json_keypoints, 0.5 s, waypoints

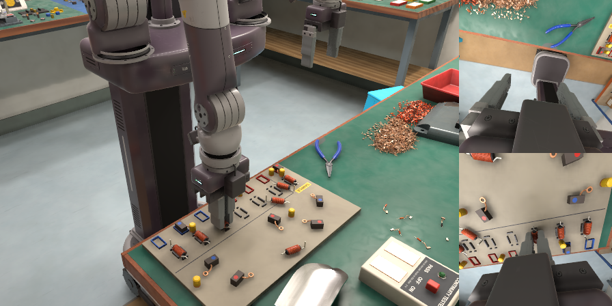R 408 -228 31, 0 0 -100, -1 -100 0, 11. L 288 215 202, -1 0 -100, 0 -100 0, 94. Base. Camera 819 -596 526, -61 58 -54, 69 72 -1
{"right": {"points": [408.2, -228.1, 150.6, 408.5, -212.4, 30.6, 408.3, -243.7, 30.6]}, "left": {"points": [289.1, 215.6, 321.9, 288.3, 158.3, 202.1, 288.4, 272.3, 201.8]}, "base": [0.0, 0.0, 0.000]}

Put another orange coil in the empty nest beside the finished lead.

{"right": {"points": [408.0, -228.2, 147.0, 408.4, -214.2, 27.0, 408.2, -242.2, 27.0]}, "left": {"points": [289.2, 215.6, 321.9, 288.4, 158.2, 202.1, 288.5, 272.2, 201.8]}, "base": [0.1, -0.1, 0.000]}
